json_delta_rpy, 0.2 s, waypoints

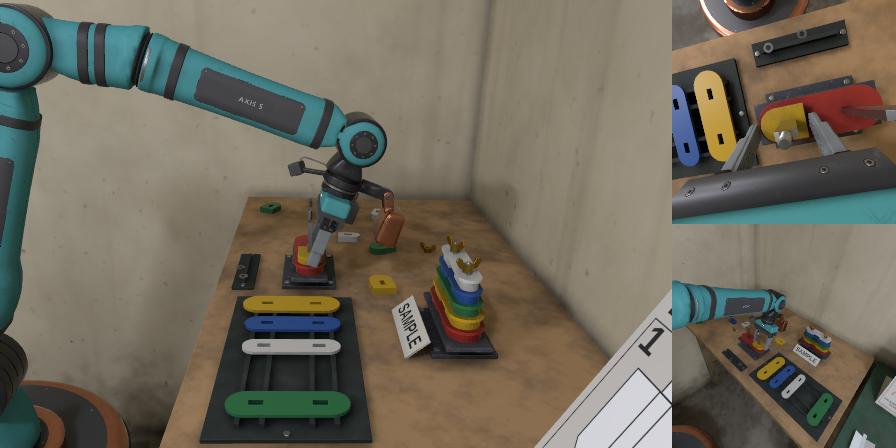R 637 195 64, -33 -7 -94, -21 98 0, 67. Camera 830 -779 465, -15 93 -33, 99 17 3

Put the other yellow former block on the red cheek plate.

{"arm": {"position": {"x": 1.6, "y": 0.5, "z": 15.9}}}
